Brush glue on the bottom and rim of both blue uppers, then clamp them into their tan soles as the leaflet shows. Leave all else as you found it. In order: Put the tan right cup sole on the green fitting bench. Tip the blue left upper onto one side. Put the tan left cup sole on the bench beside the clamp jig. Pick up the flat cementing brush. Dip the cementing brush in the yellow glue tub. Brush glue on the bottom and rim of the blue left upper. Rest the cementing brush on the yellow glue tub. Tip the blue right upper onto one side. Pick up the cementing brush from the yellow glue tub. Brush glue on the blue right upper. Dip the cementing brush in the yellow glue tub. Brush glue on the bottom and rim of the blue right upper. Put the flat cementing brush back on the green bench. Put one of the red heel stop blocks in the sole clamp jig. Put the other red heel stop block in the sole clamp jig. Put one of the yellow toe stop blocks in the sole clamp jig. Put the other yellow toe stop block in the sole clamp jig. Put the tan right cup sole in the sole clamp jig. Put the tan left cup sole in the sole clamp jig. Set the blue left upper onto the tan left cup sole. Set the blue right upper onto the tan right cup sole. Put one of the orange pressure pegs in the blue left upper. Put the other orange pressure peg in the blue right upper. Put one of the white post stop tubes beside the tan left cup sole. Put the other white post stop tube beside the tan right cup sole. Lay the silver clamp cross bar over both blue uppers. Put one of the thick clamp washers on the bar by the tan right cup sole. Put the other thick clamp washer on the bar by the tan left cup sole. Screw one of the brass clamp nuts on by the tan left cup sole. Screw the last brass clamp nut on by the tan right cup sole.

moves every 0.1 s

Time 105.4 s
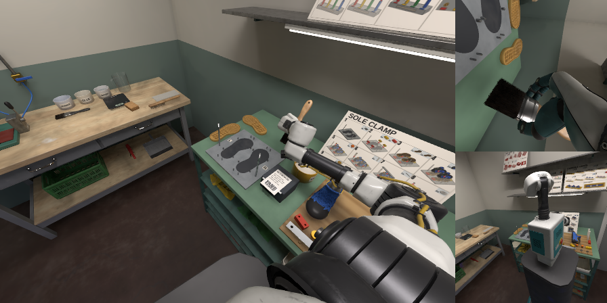C546 R572623407562557553436499577045t515514624i524573626m506574625r490543556l478542551e595593296 E470545

B444489501
B448490501
B453491502
B458492502
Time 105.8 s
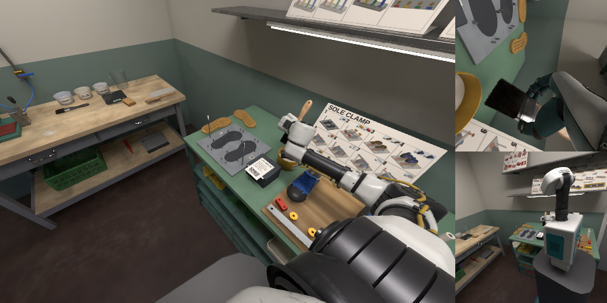C546 R572623407562557553436499577045t515514624i524573626m506574625r490543556l478542551e595593296 E470545

B464493501
B471495501
B479496501
B486497500
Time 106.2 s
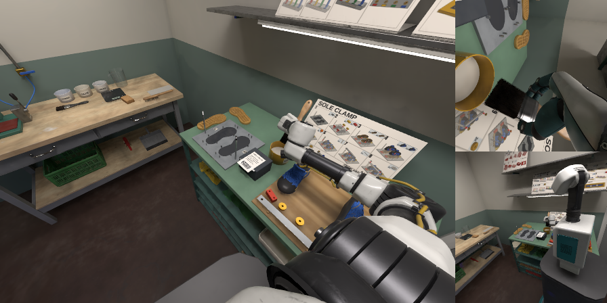C546 R572623407562557553436499577045t515514624i524573626m506574625r490543556l478542551e595594295 E470545

B494499500
hold
hold
hold
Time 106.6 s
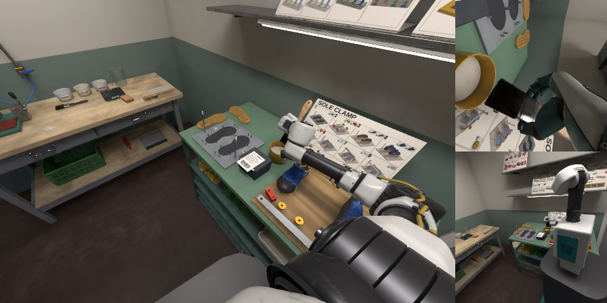C546 R573624406562558553436499577045t515514624i524573626m506574625r490543556l478542551e597593293 E470545

hold
hold
R499500504
R496502509500500499500
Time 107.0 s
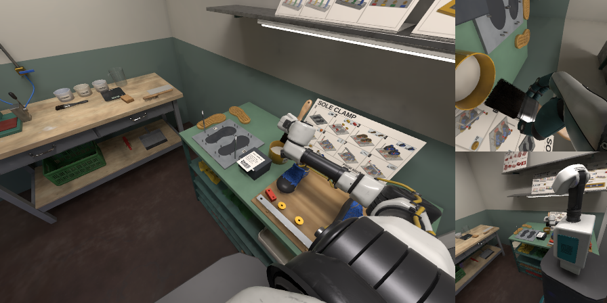C546 R572624408562558553436499577045t515514624i524573626m506574625r490543556l478542551e596595294 E470545

R495502507
hold
hold
hold
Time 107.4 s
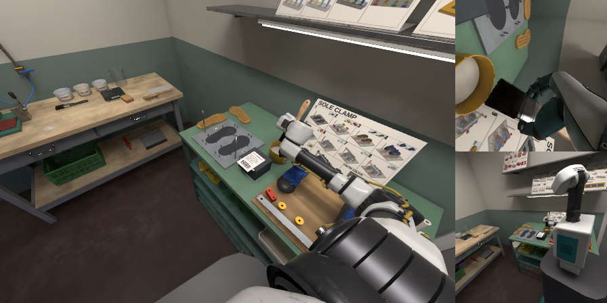C546 R572625409563557553436500577045t515514624i524573626m506574625r490543556l478542551e592600294 E470545

hold
hold
R497510499499500501500
R495521498498500502500
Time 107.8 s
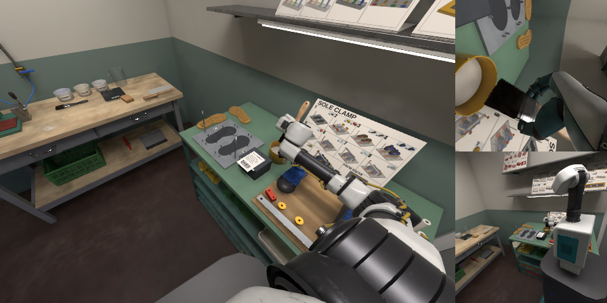C546 R571628409562558552436500577045t515514624i524573626m506574625r490543556l478542551e591602294 E470545

R495528497498501503500
R495527497498501502500
R495525497499500501500
R496522497
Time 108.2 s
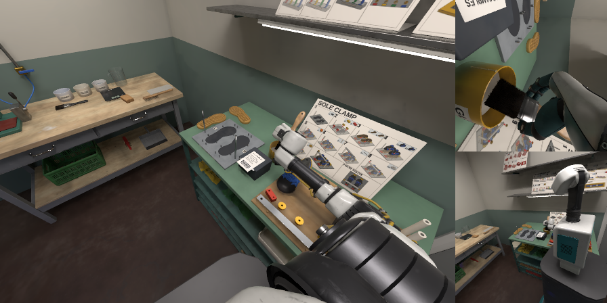C546 R570639408561561551436500577045t515514624i524573626m506574625r490543556l478542551e584610292 E470545

R497520497
R497518497
R499511500
R502503502
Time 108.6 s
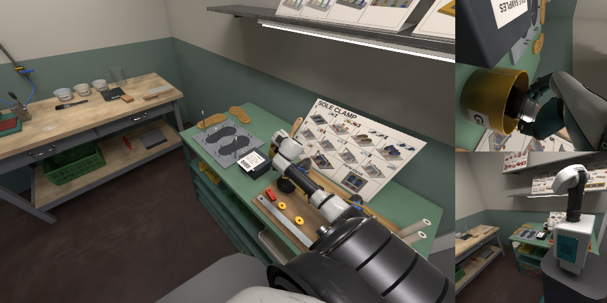C546 R569646408561561551436500577045t515514624i524573626m506574625r490543556l478542551e580615290 E470545

R504498503
R504498503
hold
R500498500
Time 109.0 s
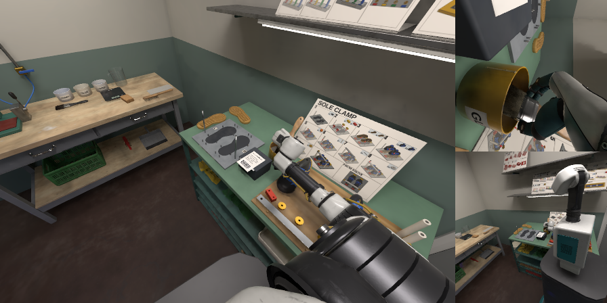C546 R571646409561561551436500577045t515514624i524573626m506574625r490543556l478542551e580614291 E470545

hold
hold
hold
R499490499
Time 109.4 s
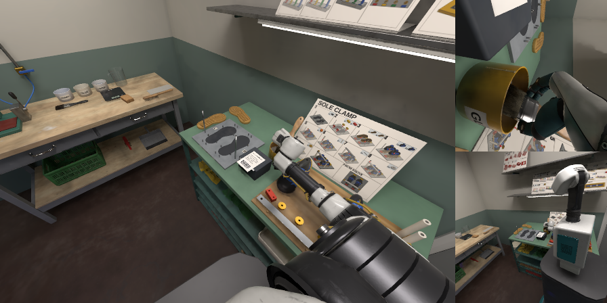C546 R571646409561561551436500577045t515514624i524573626m506574625r490543556l478542551e581614291 E470545

R499482499
R499478498
R499476498499500500500
R499472499
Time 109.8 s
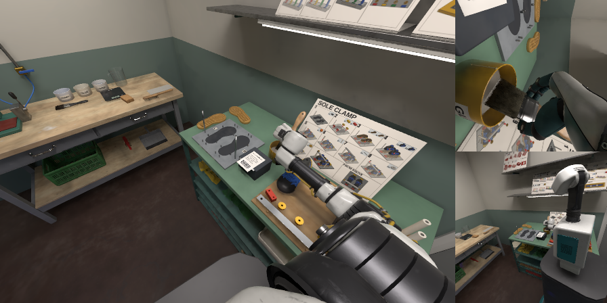C546 R571637409561561550436500577045t515514624i524573626m506574625r490543556l478542551e585610292 E470545

R499467500
R494469499498497502500
R486474497495494504500
R472484494491488507500
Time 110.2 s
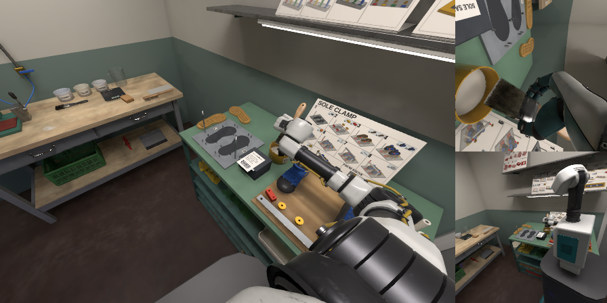C546 R567627408555566551432501573045t515514624i524573626m506574625r490543556l478542551e591600295 E470545

R460494491487482510500
R452499490484477513500
R450499489484476515500
R454498490486477514500
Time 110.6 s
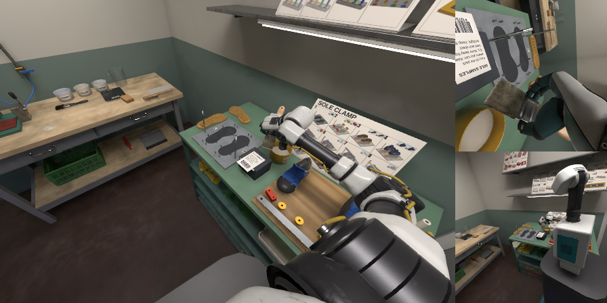C546 R547627404526584547412500548045t515514624i524573626m506574625r490543556l478542551e592595300 E470545

R463499491488480512500
R472499493492485510500
R480498494495490508500
R489498496497495505500
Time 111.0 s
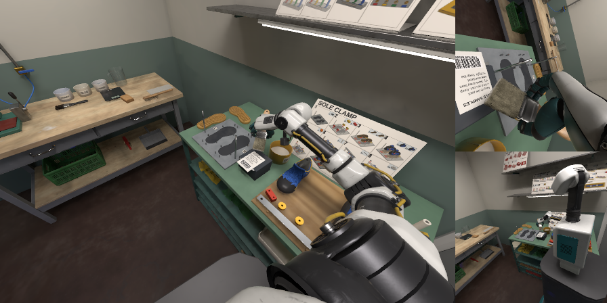C546 R536627401506591541405492530045t515514624i524573626m506574625r490543556l478542551e588596304 E470545

R496497498499498502500
R499498499
hold
hold
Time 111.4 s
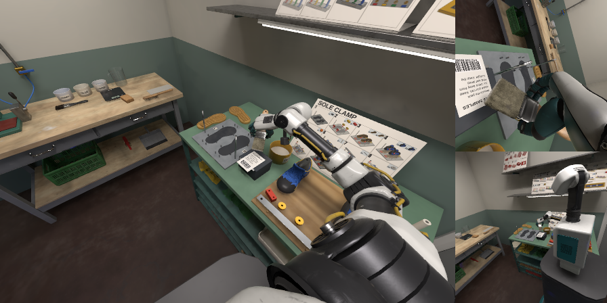C546 R535627401505591541405492529045t515514624i524573626m506574625r490543556l478542551e588596304 E470545

B498500500
B492498500
R500498498 B483497500
B473495500
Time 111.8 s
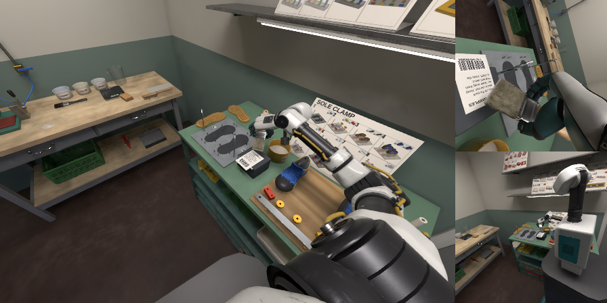C546 R536628400505591540405492529045t515514624i524573626m506574625r490543556l478542551e588596303 E470545

B464494499
Rt502532493i498484496m500484494 B457493499
B450491499
B446490499
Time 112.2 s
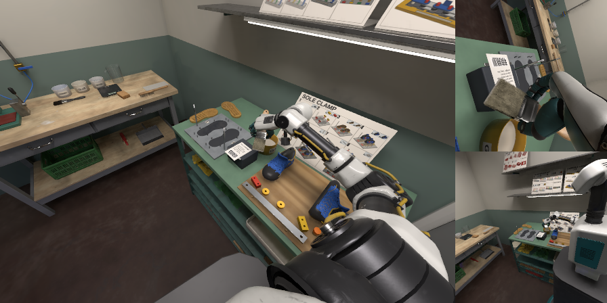C546 R536627401505591541405492529045t515514624i524573626m506574625r490543556l478542551e587595306 E470545

B442490500
B440489500
B437489499
B437489499
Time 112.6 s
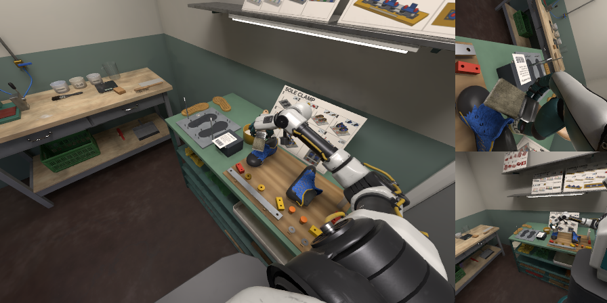C546 R535628401505591541405492529045t515513624i524573625m506574625r490543556l478542551e586596306 E470545

B439489499
B441490499
B446491499
B452491500
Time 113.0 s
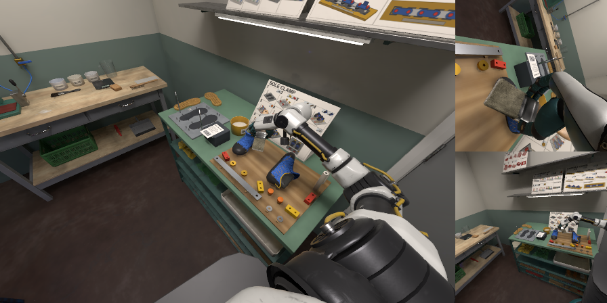C546 R535627401505591541405492529045t515513624i524573625m506574625r490543556l478542551e585596307 E470545

B459493500
B467494499
B475496499
B484497500
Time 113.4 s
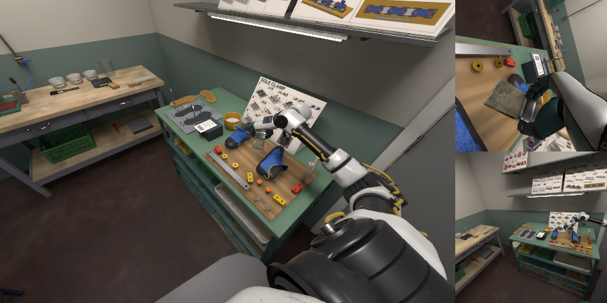C546 R535627402505591541405492529045t515513624i524573625m506574625r490543556l478542551e586596306 E470545

hold
hold
hold
hold
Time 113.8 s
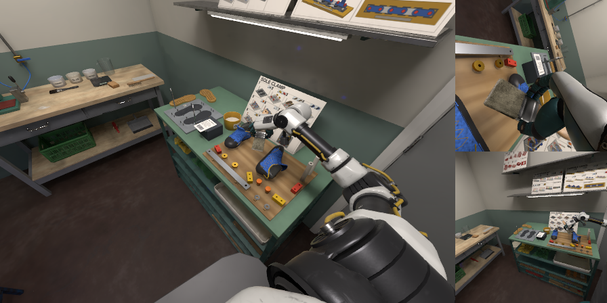C546 R535628401505591541405492529045t515513624i524573625m506574625r490543556l478542551e588596304 E470545

hold
hold
hold
hold
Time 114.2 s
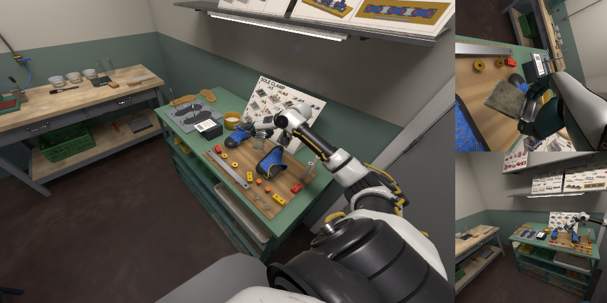C546 R535627401505591541405492529045t515513624i524573625m506574625r490543556l478542551e588596304 E470545

hold
R499502503502497499500
R499506507504492498500
R500510512506488496500
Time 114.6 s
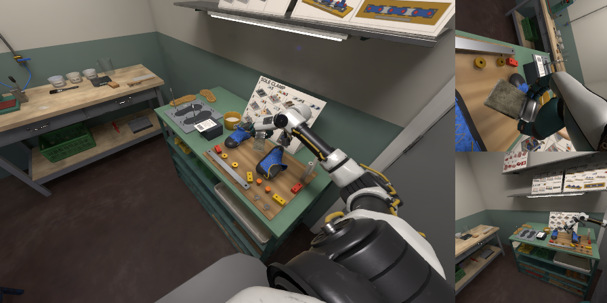C546 R535629403503590544403493522045t515513624i524573625m506574625r490543556l478542551e586597305 E470545

R500513517508485495500
R500515518509484495500
R500514516508485496500
R500511512507488496500
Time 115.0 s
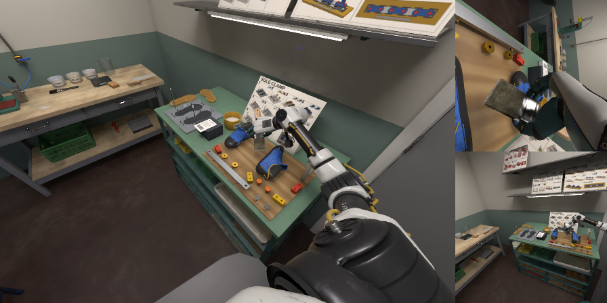C546 R536636411498584554400498500045t515513624i524573625m506574625r490543556l478542551e577602309 E470545

R500507508505491497500
R499502503503495498500
hold
hold
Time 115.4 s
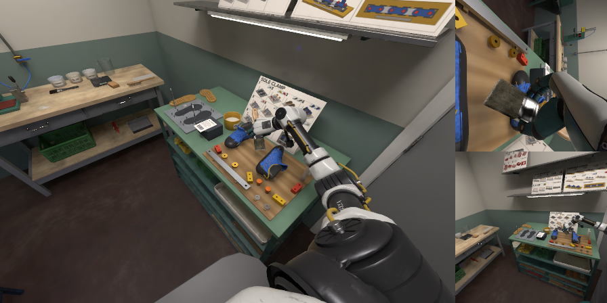C546 R535638413496582557400500493045t515513624i524573625m506574625r490543556l478542551e573603311 E470545

hold
hold
hold
R500498498
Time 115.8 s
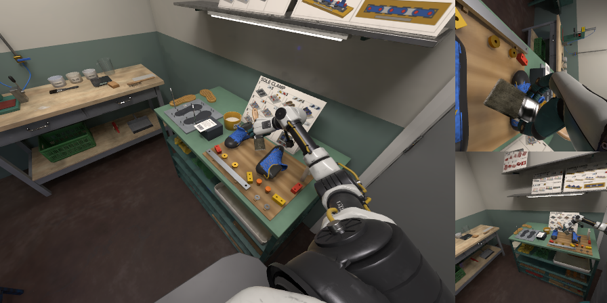C546 R535638413497582557400500494045t515513624i524573625m506574625r490543556l478542551e573603311 E470545

hold
hold
hold
R504498494501500500500
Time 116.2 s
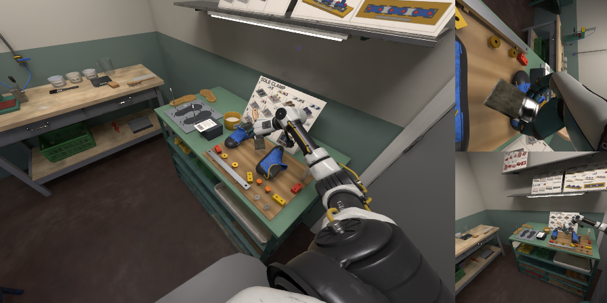C546 R536638413496582557400500494045t515513624i524573625m506574625r490543556l478542551e573603311 E470545

R509499489t503532493m500485495
R512500486502500501500
R511500486
R511500486502501501500
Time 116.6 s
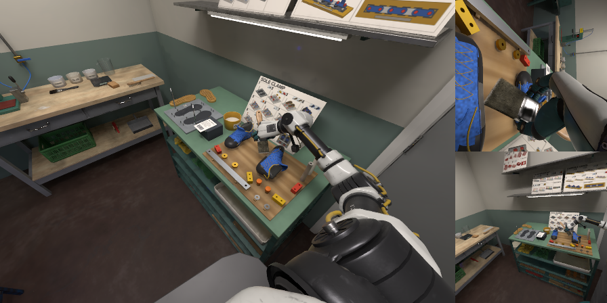C546 R540638408496581559400499494045t516513625i524573625m507574625r490543556l478542551e582600307 E470545

R510500486
R502500486501500500500
R493499486
R484501491
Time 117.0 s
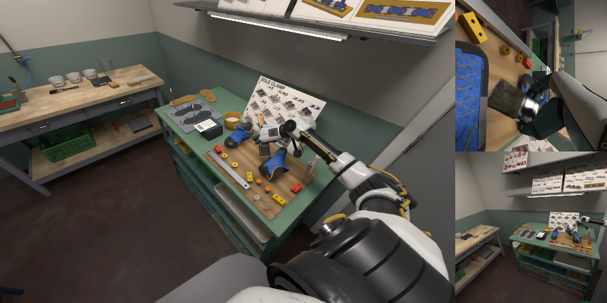C546 R540639403496580560400499494045t516513625i524573625m507574625r490543556l478542551e590595302 E470545

R479504496
R475511495
R476517492
R479518490
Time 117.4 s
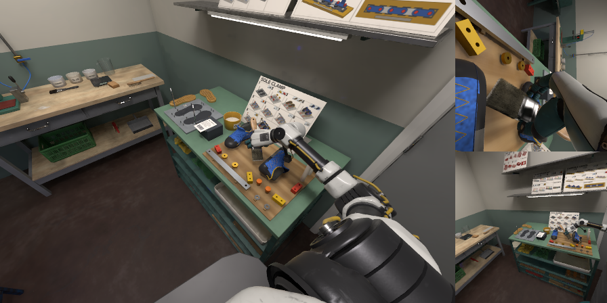C546 R531645401496580560400499494045t516513625i524573625m507574625r490543556l478542551e584604301 E470545

R484515489
R495508488
R504502487
R504498486
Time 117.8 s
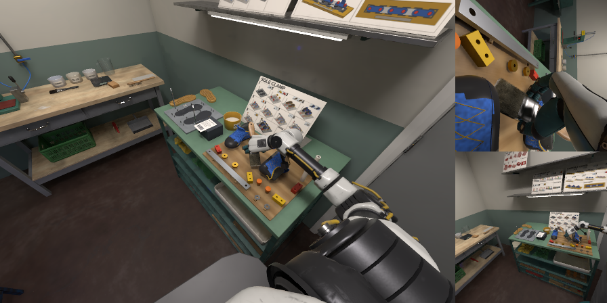C546 R530648396496580560400499494045t516513625i524573625m507574625r490543556l478542551e584607297 E470545

R499497485
R494495484
R492491485
R493487486
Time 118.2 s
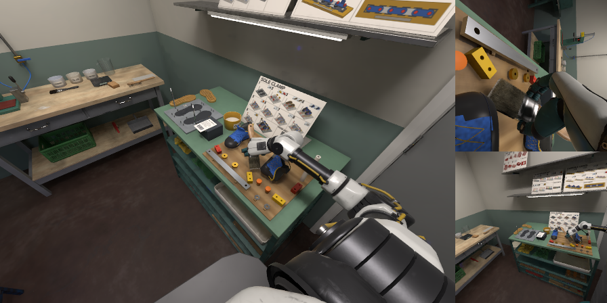C546 R528646390496580560400499494045t516513625i524573625m507574625r490543556l478542551e589603294 E470545

R496484488
R501483492
R504483496
R508484501
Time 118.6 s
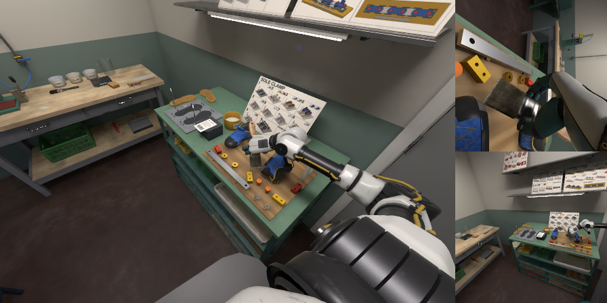C546 R529640388496580560400499494045t516513625i524573625m507574625r490543556l478542551e596594295 E470545

R510486504
R513489508
R515493512
R517497517
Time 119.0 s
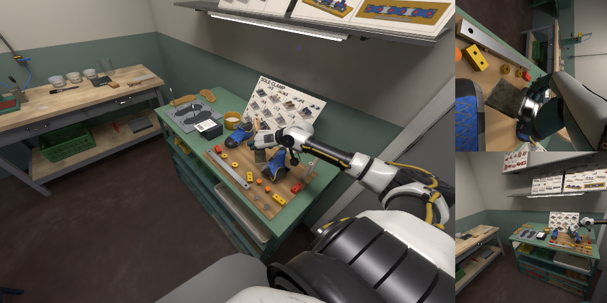C546 R535637392496580560400499494045t516513625i524573625m507574625r490543556l478542551e599584298 E470545

R519499520
R521499521
R522497521
R522496521
